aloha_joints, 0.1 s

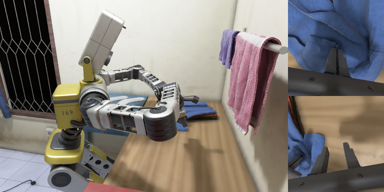R joints 107 54 -99 122 -98 66 83, 456 -146 114, 43 24 -87, -13 -94 -32, 33. L joints 92 24 -95 103 -108 94 24, 464 86 30, 29 20 -93, -77 -53 -36, 2. Torso joints 248. Base. Camera 69 -918 563, 22 91 -36, 97 -24 1
[1.600, 0.411, -1.657, 1.799, -1.893, 1.643, 0.423, 0.02, 1.872, 0.945, -1.726, 2.121, -1.713, 1.158, 1.442, 0.30, 0.248, 0.000, 0.000, 0.000]

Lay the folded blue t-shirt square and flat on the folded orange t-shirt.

[1.597, 0.395, -1.668, 1.806, -1.911, 1.648, 0.438, 0.00, 1.872, 0.944, -1.726, 2.121, -1.713, 1.158, 1.442, 0.30, 0.248, 0.000, 0.000, 0.000]
